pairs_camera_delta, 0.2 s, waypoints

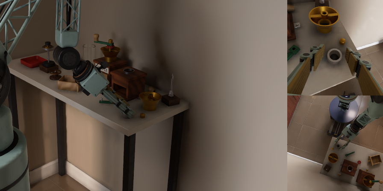R -73 51 1687, 63 58 52, 34 40 -85, 64. Camera 778, 5 -91 -41

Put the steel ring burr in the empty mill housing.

position x=+0 y=+0 z=+0 rotation rx=-0.1 ry=+0.1 rz=+0.0 grip=-33
